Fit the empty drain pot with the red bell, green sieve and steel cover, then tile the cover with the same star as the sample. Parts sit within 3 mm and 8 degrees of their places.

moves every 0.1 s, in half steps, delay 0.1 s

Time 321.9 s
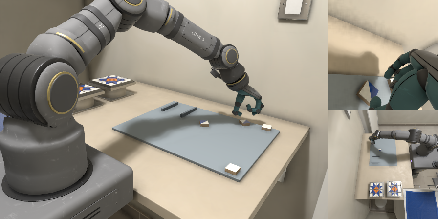C522 R563578440500600500598500519022t513515591i514563592m505536562e473500401

hold
R499500498
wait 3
R500508500
R500518500
R500528500
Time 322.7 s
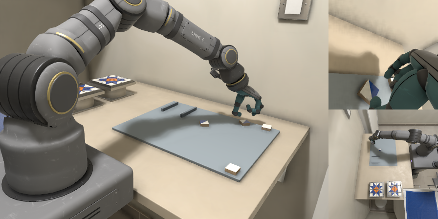C522 R563578440500600500598500519022t513515591i514563592m505536562e473500401

R499532498
R501530497
R501522497
R502512499
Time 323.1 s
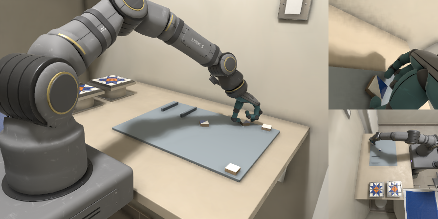C522 R563584440500600500598500519022t513515591i514563592m505536562e473502402

R500506500
hold
Rt500503500i500497500
Rt501509500i501492500
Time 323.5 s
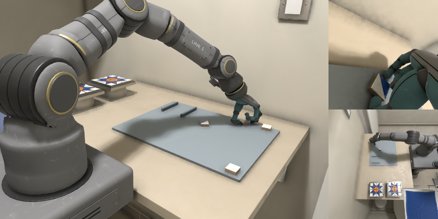C522 R563585440500600500598500519021t513516591i514562592m505536562e474503402

Rt501505500i500499500
Rt500503499i500497499m500500499
Rt500496500m500500501
Rt500498499i501496499m499500500
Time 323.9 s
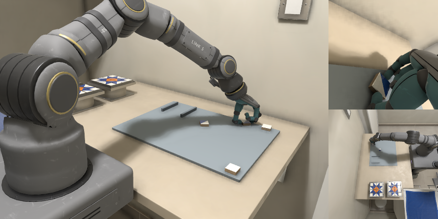C522 R563585440500600500598500519014t514521591i514559591m505536562e474503402

Rt500501499i501495499m500500498
Rt500505498i501494498
Ri501494499m500500497
Rt501505499i501494499m500500497
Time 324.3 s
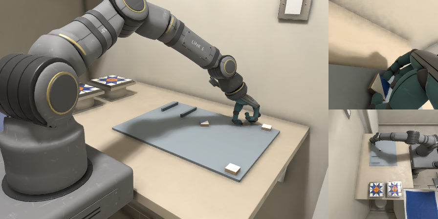C522 R563585440500600500598500519013t514520590i515555591m505536560e474503402

Rt501505499
Ri501493498m500500497
hold
Rt500505498m500500497
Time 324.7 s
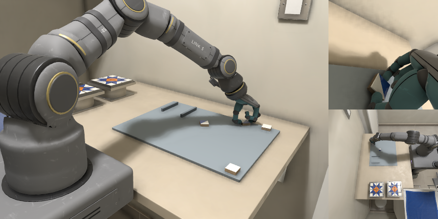C522 R563585440500600500598500519012t515521591i515555592m505537557e474503402

hold
hold
Rm500501498
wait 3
R500502500e505498496
Re511492489
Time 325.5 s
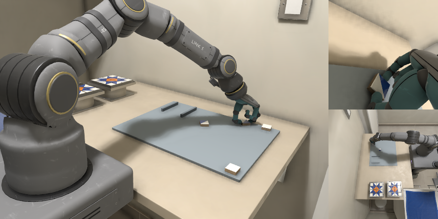C522 R563585440500600500598500519013t515521591i515555592m505538553e474503402

Re515488485
R500492500
R500478500e506480484
R484462503500498500500
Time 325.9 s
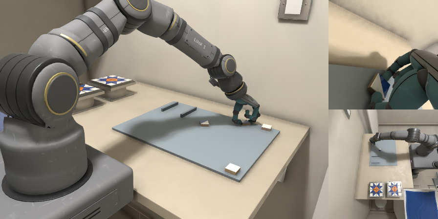C522 R562584440500600500598500519013t515521591i515555592m505538553e475501400

R458450504500494500500
R424450510500490500500
R396452516500486500500
R378460519500482500500
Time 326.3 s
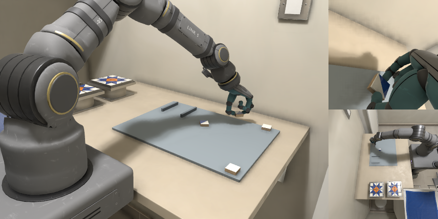C522 R555577441500600500597500522013t515521591i515555592m505538553e471495398

R369466518501482502500
R364472518499480503500
R364476518499482503500
R363480519498480501500
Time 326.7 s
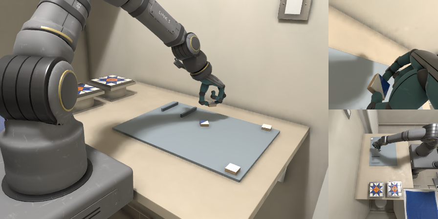C522 R532571445500600500594500533013t515521591i515555592m505538553e457484394

R363482521500480500500
R361484520500480500500
R363486519498482501500
R363488519498482501500
